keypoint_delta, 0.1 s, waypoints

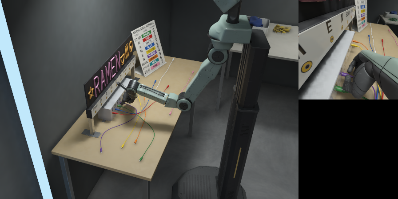R -180 1406 1894, -48 88 -1, 38 22 90, 1, tips 22 41 129, 24 71 131, 8 52 89, -14 48 79. Base. Camera 2305, 0 59 81, 100 0 0

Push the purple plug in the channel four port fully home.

R500503500501500505497498497t499500501i500499500m500500500r500500499 B500500500
